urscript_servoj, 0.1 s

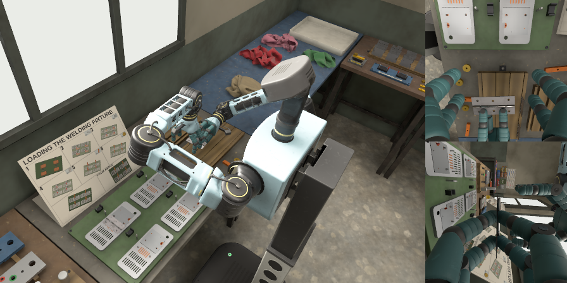R joints 58 62 -93 98 -4 55 55, 404 -93 164, -6 100 -6, -6 6 100, 0, tips 19 -4 130, 19 7 130, -19 6 131, -19 -5 130. L joints 102 15 -99 99 -79 83 82, 409 -13 208, 0 1 -100, 100 0 0, 86, tips 19 51 131, 19 -51 131, -19 -50 131, -19 51 131. Torso joints 765. Base. Camera -126 741 1139, 35 -62 -70, -81 -57 10
servoj([1.0139, 1.0851, -1.6166, 1.7074, -0.0775, 0.9675, 0.9530]) # right
rq_move(255) # right
set_thumb([0.019, -0.004, 0.130]) # right
set_index([0.019, 0.007, 0.130]) # right
set_middle([-0.019, 0.006, 0.131]) # right
set_ring([-0.019, -0.005, 0.130]) # right
servoj([1.7864, 0.2661, -1.7346, 1.7266, -1.3805, 1.4459, 1.4265]) # left
rq_move(59) # left
set_thumb([0.019, 0.051, 0.131]) # left
set_index([0.019, -0.051, 0.131]) # left
set_middle([-0.019, -0.050, 0.131]) # left
set_ring([-0.019, 0.051, 0.131]) # left
set_torso([0.765])
set_base([0.000, 0.000, 0.0000])

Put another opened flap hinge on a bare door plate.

servoj([0.9574, 1.0560, -1.6006, 1.7553, 0.0070, 0.8745, 0.9240]) # right
set_thumb([0.019, 0.011, 0.122]) # right
set_index([0.019, -0.014, 0.118]) # right
set_middle([-0.019, -0.018, 0.117]) # right
set_ring([-0.019, 0.016, 0.118]) # right
servoj([1.7800, 0.1473, -1.7175, 1.6425, -1.3737, 1.4445, 1.4668]) # left
set_index([0.019, -0.050, 0.131]) # left
set_base([0.000, 0.000, -0.0003])
